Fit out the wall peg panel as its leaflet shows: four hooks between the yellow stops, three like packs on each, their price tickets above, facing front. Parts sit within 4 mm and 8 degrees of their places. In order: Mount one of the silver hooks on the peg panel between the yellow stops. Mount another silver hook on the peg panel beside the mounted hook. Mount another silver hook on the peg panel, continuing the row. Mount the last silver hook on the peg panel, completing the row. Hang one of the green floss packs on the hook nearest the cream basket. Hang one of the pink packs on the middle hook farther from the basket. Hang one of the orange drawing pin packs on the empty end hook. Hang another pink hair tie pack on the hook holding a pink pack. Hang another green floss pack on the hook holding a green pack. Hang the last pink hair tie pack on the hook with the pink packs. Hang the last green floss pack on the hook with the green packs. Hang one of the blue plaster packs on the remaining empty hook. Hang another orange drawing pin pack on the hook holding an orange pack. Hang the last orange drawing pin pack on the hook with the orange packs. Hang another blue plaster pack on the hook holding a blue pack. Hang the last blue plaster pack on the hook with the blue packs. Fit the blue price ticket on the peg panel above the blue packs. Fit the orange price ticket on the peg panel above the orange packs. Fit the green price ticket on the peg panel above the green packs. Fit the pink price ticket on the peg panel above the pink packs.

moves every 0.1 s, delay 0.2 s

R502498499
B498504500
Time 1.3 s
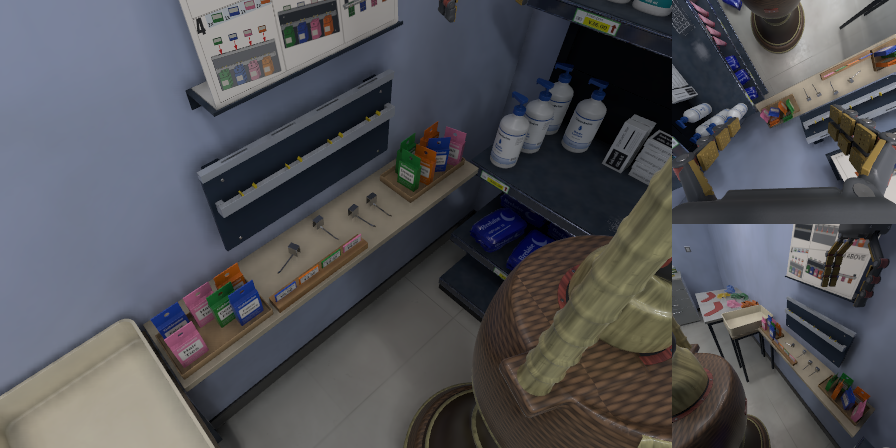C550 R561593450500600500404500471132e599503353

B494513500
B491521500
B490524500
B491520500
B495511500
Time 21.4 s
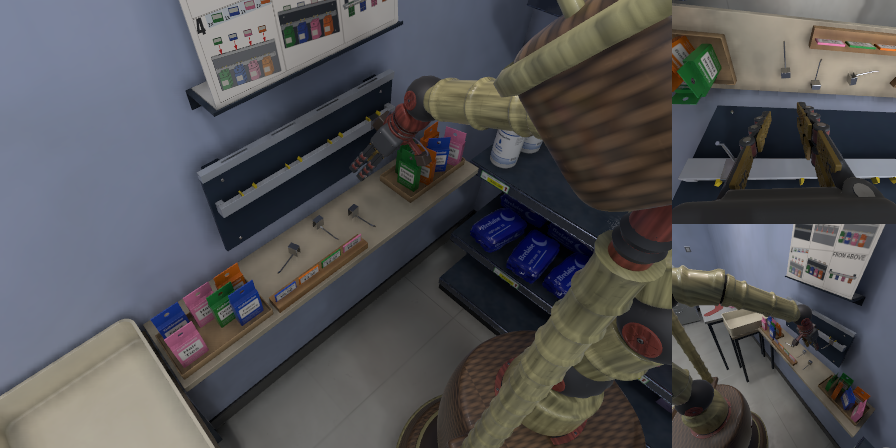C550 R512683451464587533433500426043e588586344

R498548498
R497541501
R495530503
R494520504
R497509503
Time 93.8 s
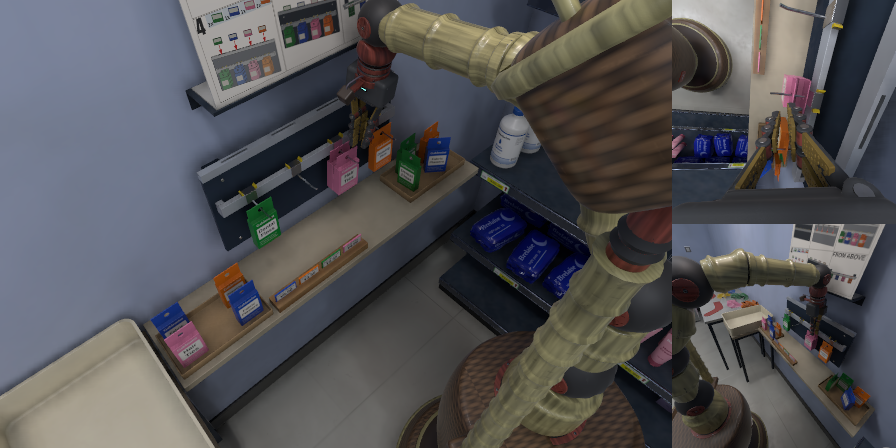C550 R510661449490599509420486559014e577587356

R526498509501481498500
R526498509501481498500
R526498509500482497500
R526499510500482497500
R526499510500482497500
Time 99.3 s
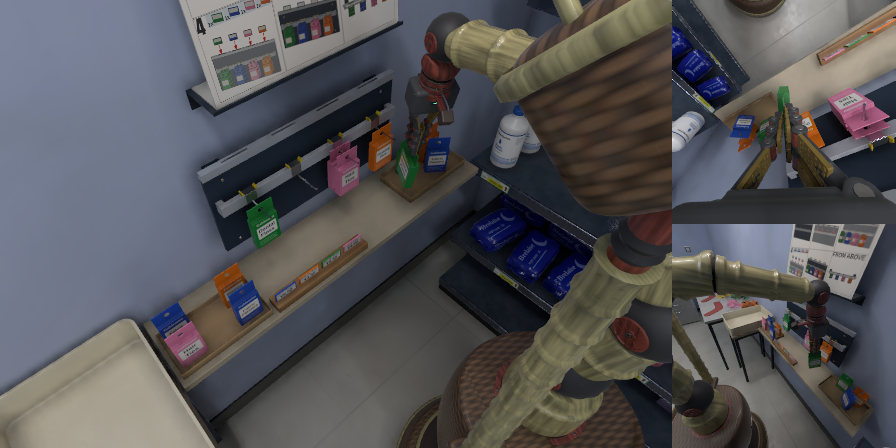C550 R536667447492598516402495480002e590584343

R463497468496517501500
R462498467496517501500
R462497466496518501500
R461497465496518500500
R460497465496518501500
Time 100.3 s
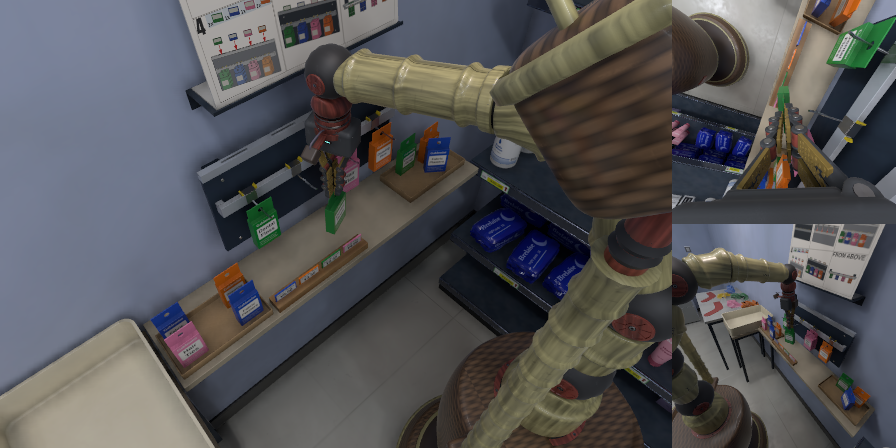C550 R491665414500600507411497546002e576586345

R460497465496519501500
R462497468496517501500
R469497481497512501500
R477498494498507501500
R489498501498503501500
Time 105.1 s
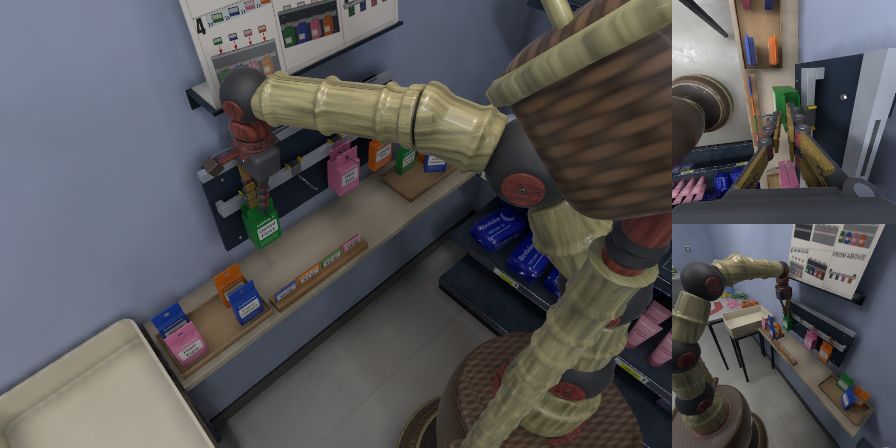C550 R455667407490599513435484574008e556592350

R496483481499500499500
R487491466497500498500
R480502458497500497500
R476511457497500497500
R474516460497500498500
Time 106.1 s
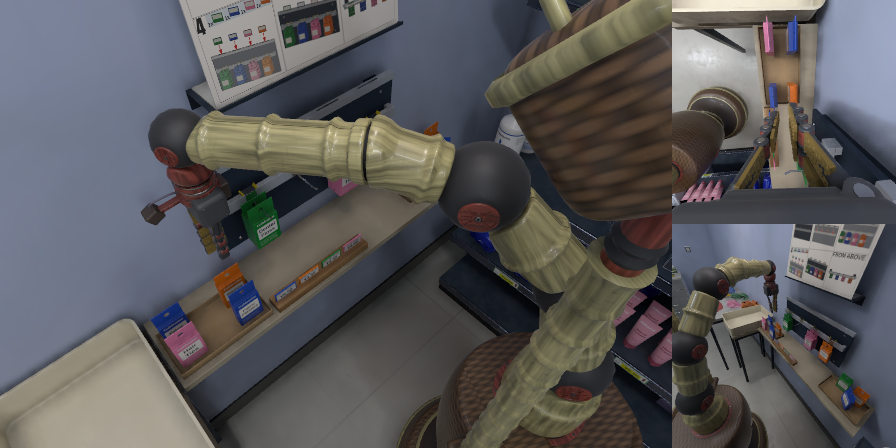C550 R437670381496600506435493575015e540599346

R473521464497500499500
R474522465497499499500
R478523470498499499500
R484524477
R492522486499500500500
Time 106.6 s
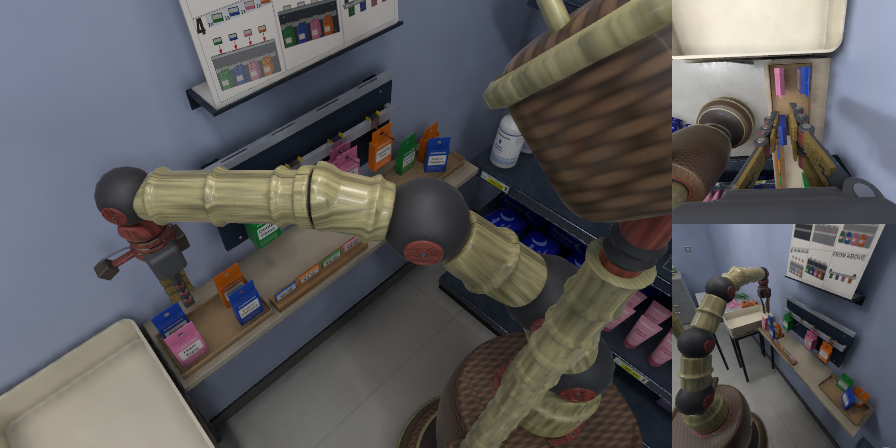C550 R419684361500600502434499575015e524610342

R498518494
R501509499499500501500
hold
hold
hold
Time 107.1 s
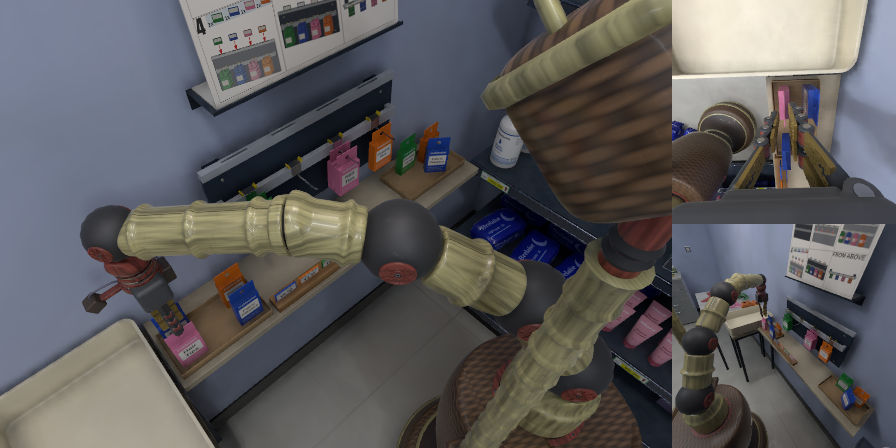C550 R413695355501600500434500575015e518615340

R501505499
R500510499500501501485
R501512499
R501509499
R502505500
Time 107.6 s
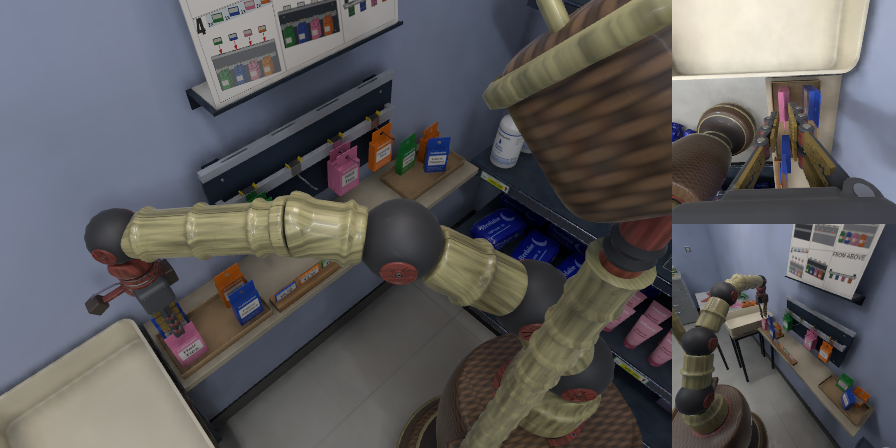C550 R413698355500600500434500576015e518616340

R501500500
hold
hold
hold
hold
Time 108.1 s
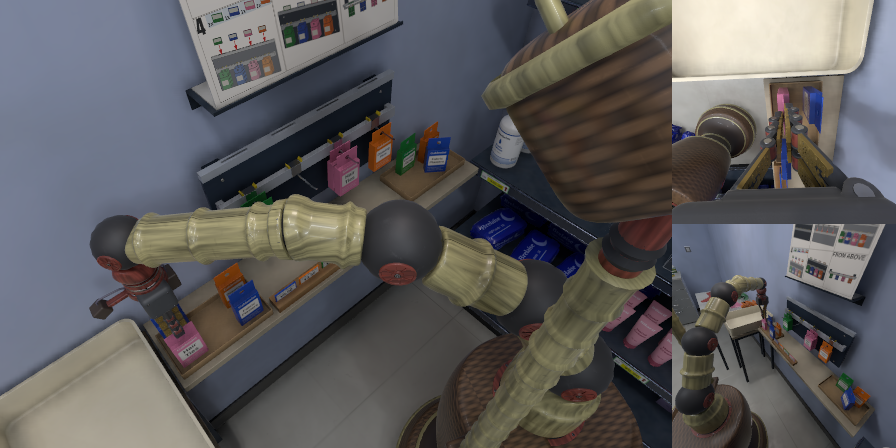C550 R413701355500600500435500576002e517616340

R502487499
R503476500
R509464503
R518458508
R525453512
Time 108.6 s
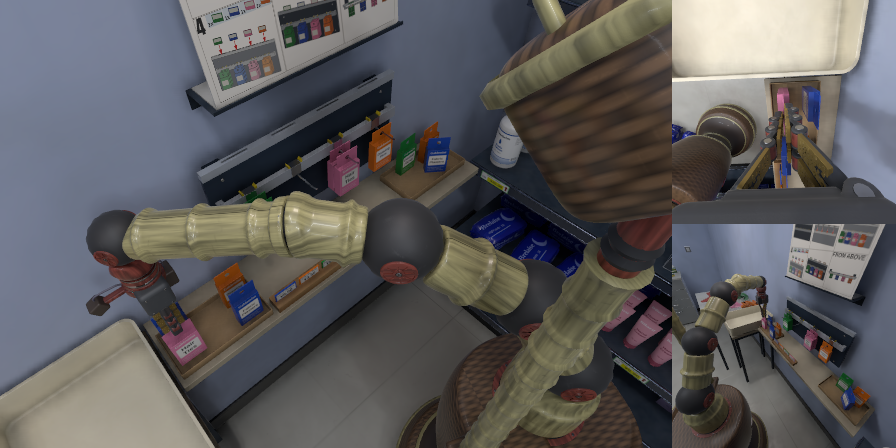C550 R413698355499600500435500576002e518615340

R528453514
R530454515
R531456516
R533460520
R536466525
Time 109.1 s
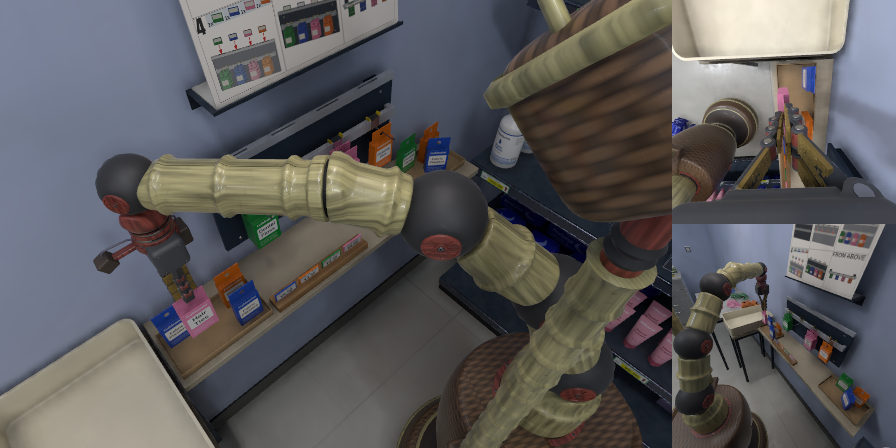C550 R426673360499600500435499576002e531603341

R539475531
R540484535
R540493537
R539499539
R539503540
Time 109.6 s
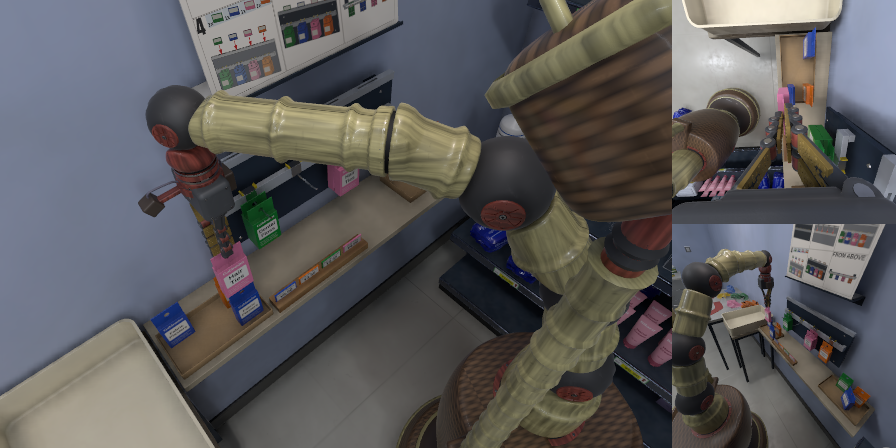C550 R446657374499600499435499576002e548593344

R539504540
R539504539
R539504539
R539504539
R539504540
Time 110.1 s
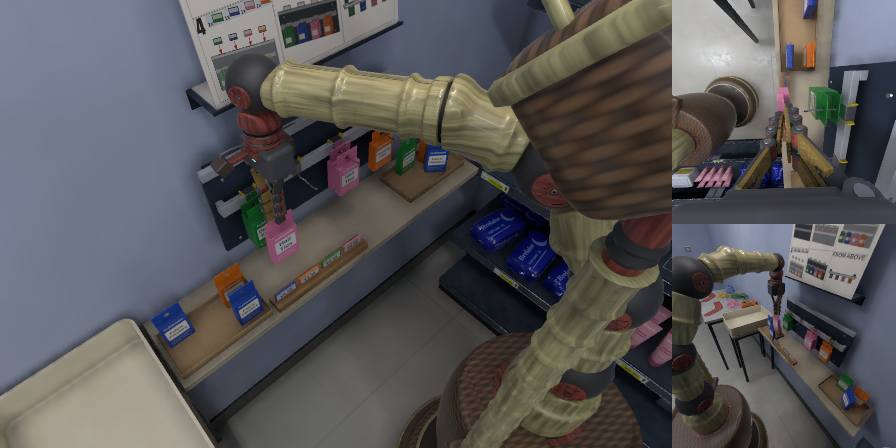C550 R466659392499600499435500576002e563588347

R539503540
R539504539
R538504539
R538504539
R538503539
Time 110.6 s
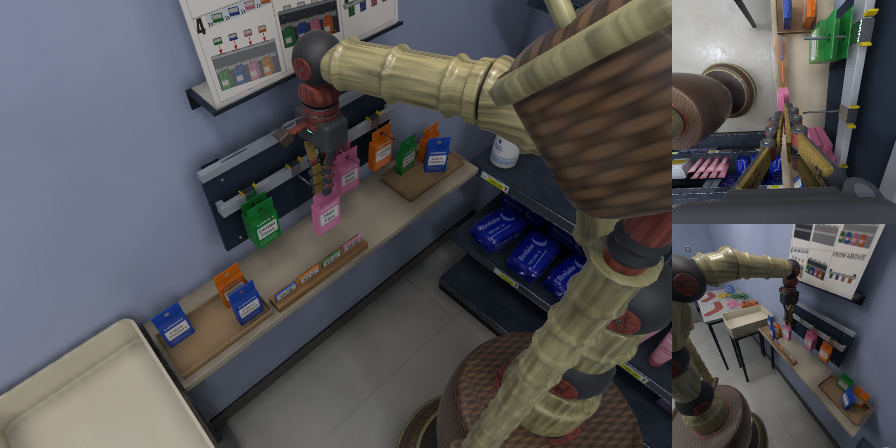C550 R490662414499600499435500576002e573586349

R535503537
R522502530
R507501522
R500500512
hold
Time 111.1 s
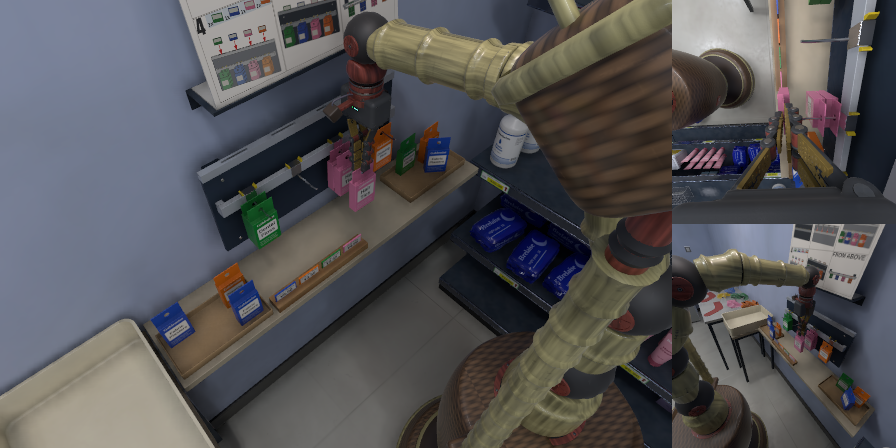C550 R509665433499600499435500576002e577587353

hold
hold
R498498503
R493499507
R491501509501500501500
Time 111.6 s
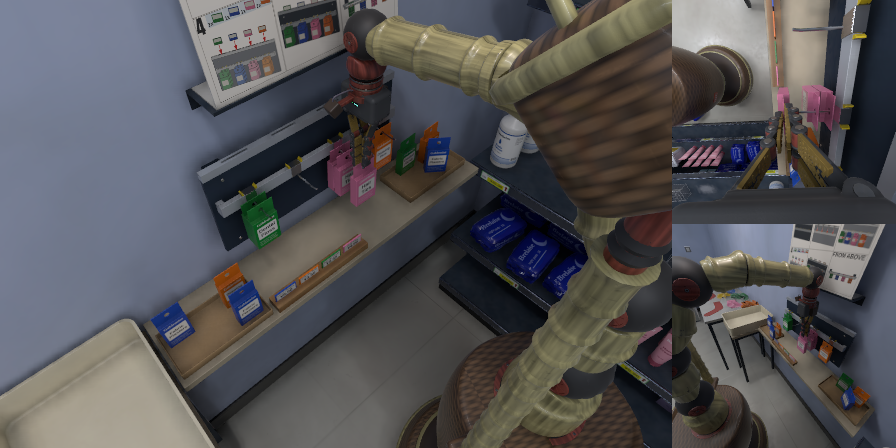C550 R509665436499600500435500576002e576587355

R492501508502500503500
R495500506503500503500
R497500505503500503500
R498500503
hold
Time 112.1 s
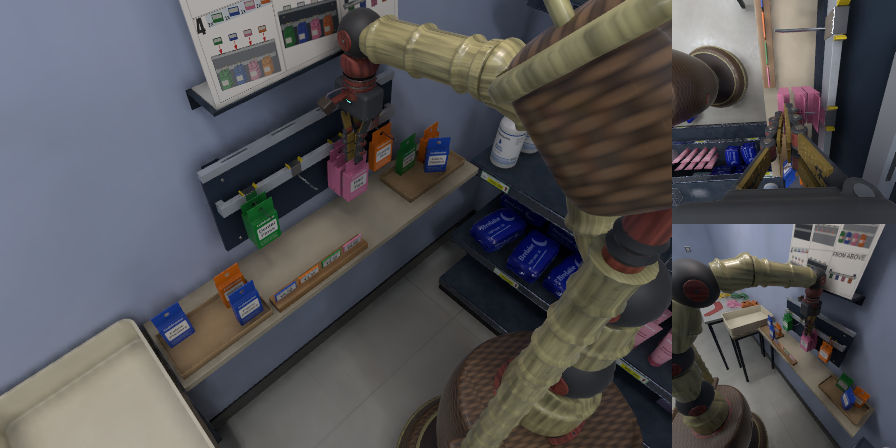C550 R505666441497600502435497576002e574588358

R501499499
hold
R501498499
hold
R501499500500500500510
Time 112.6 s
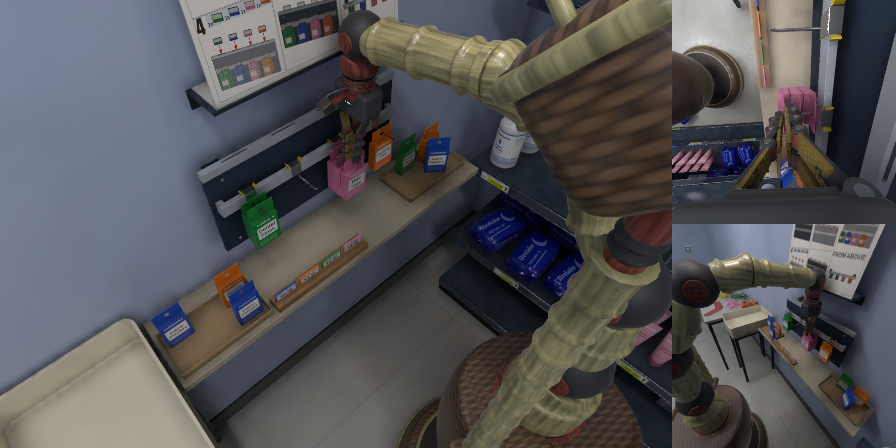C550 R504667442496600503435495576002e574588357

R502499499500500500503
R502499499
hold
hold
hold
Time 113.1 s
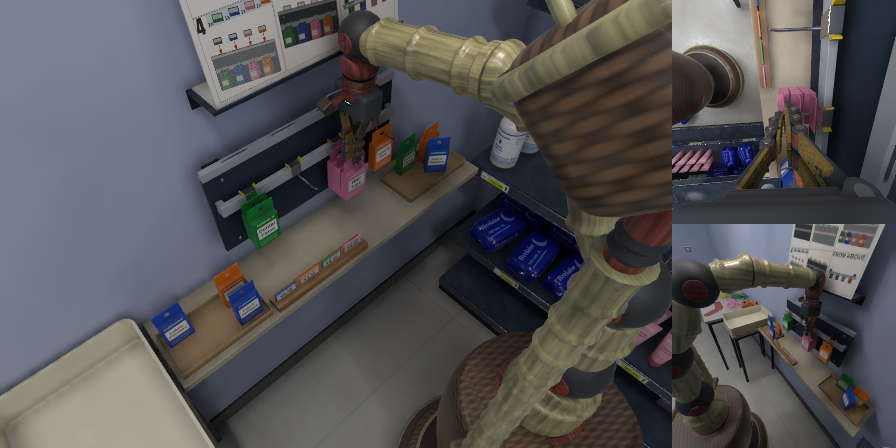C550 R504667442496600503435495576002e574588358

hold
hold
R502489500
R506481503500499501507
R518483514502499503500
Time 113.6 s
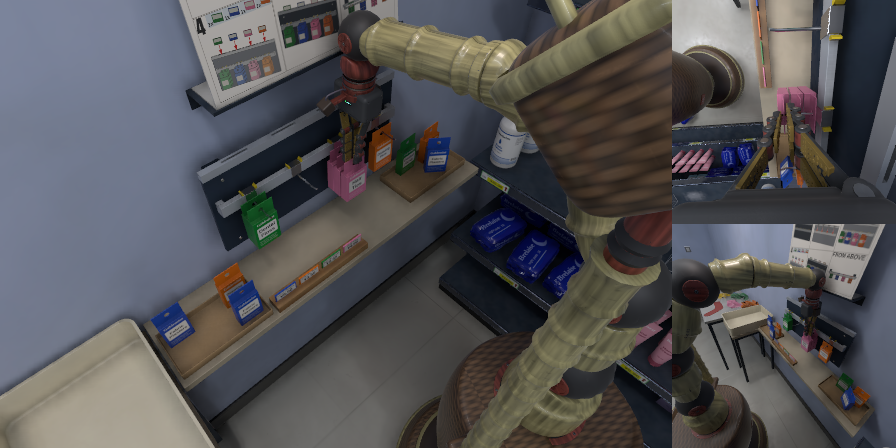C550 R504667442496600503435495576008e574588358

R529490527503499506500
R535495534504499507500
R536498536504499507500
R535498535504499506500
R535498534504499506500
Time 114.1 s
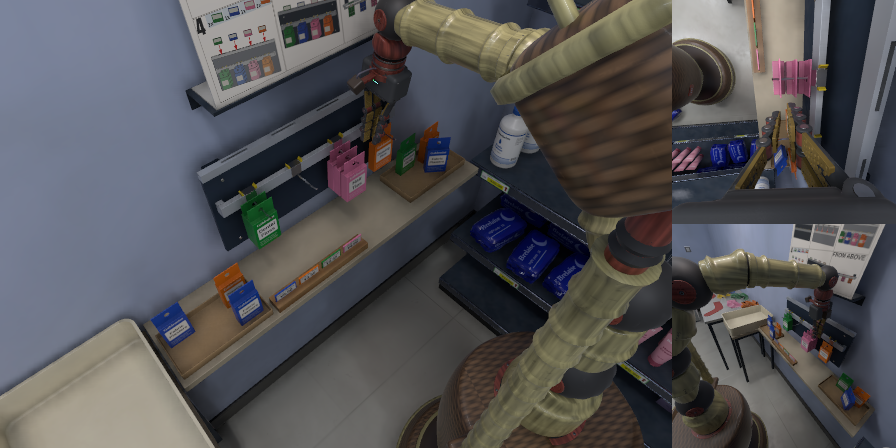C550 R517661453487599508434486574014e579587357

R535499534504498506500
R535501536504498506500
R533506538503499505500
R528513539501499503500
R521520536499499501500
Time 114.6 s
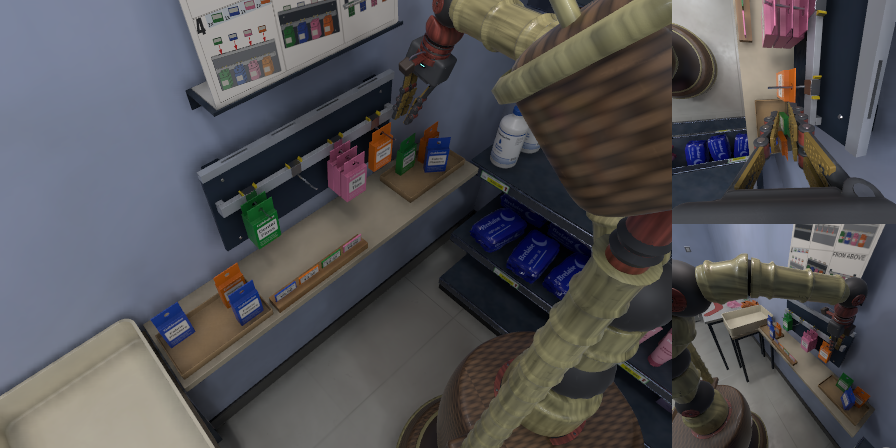C550 R535661469477596513434474571015e586587360

R514525532497499499500
R507527527496499497500
R502527523496500496500
R500527520495500496500
R500527519495499496500
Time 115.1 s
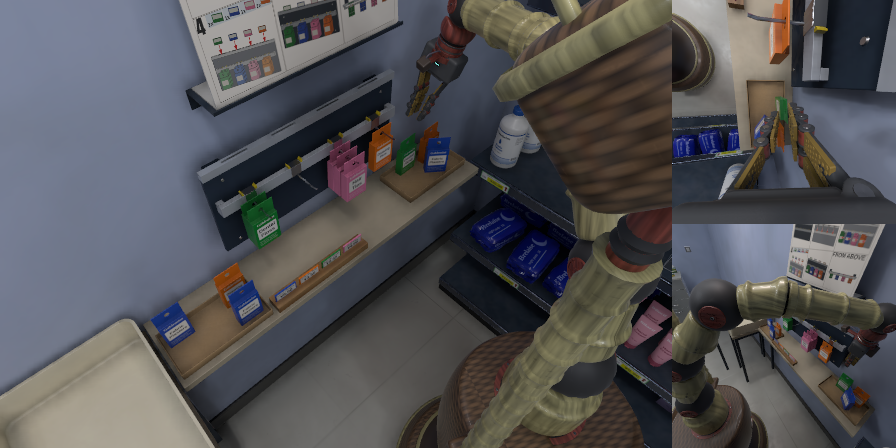C550 R546673488475596509433476570015e585594379

R500529517496499496500
R499529513497500497500
R498525507
R498519502500500500500
R499509499
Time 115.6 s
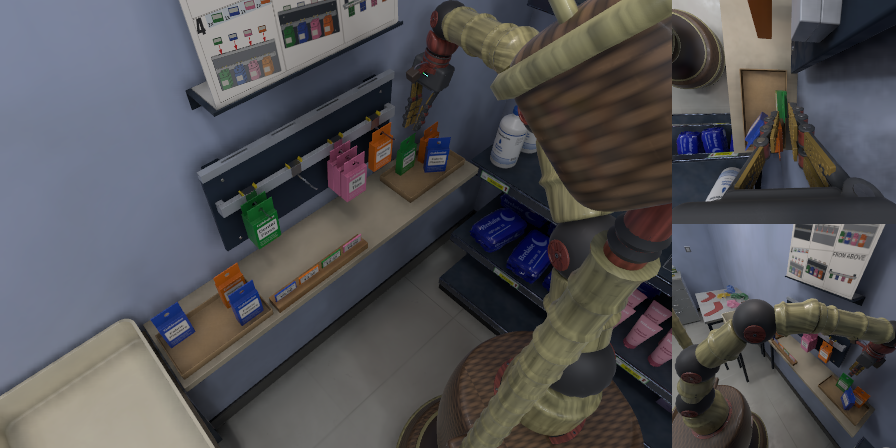C550 R546691498482598499431488572015e581605396

R500502499
hold
hold
hold
R500504499
R500509498
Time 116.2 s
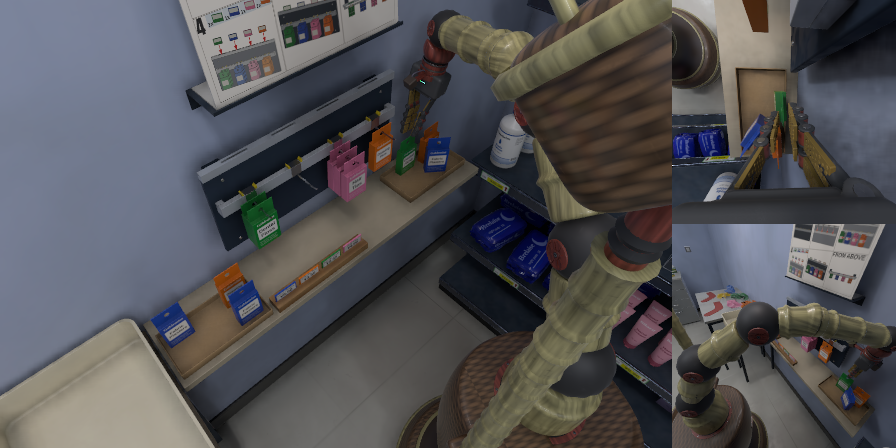C550 R545695499481598499431488571015e581607398

R500512497500501500500
R501510496500501500485
R505505494
R509500492
R507497494
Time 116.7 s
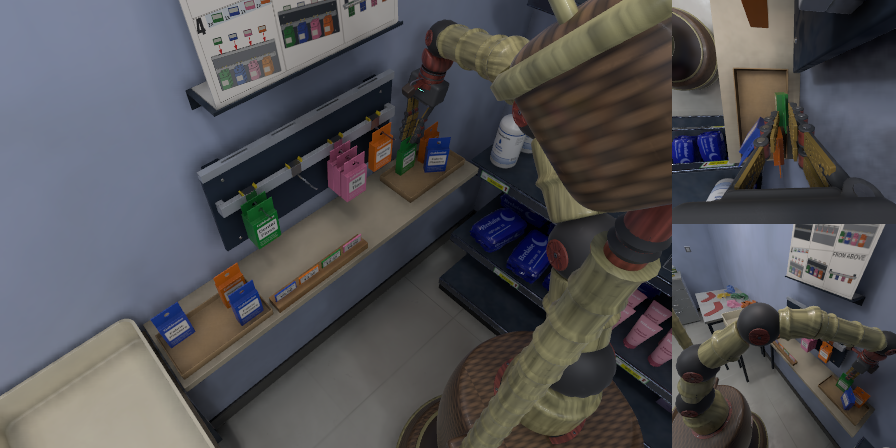C550 R545701498482598499432488572015e580608398

R503498497
hold
hold
R501498499
hold
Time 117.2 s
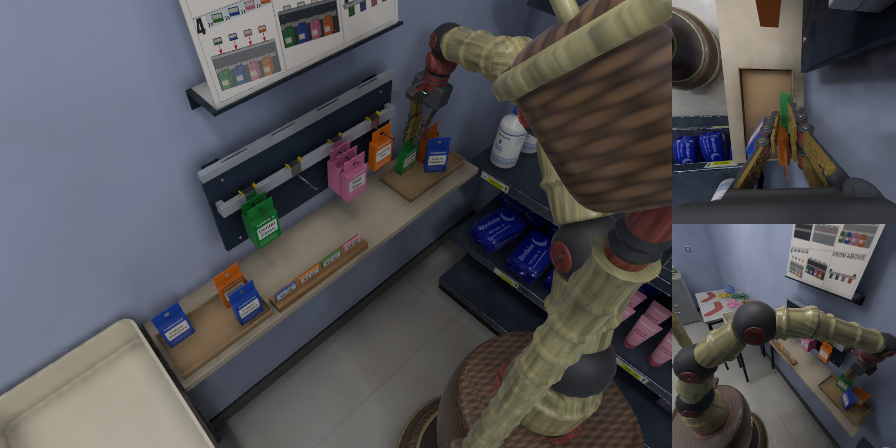C550 R547701496482598499432488572011e581606396

hold
hold
R501489499
R501479497
R501475488
